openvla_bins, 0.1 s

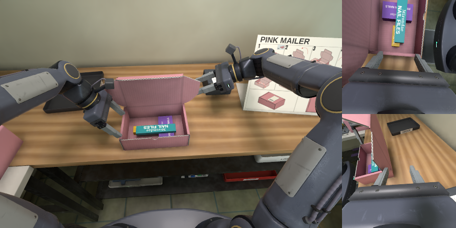R 106 -108 629, -86 25 45, 13 -74 66, 59. L -182 31 582, 45 56 70, 8 75 -66, 89. Base. Camera 540, 0 -66 -75

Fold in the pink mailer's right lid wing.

123 133 124 128 125 126 138 128 128 128 128 128 128 208 128 128 128
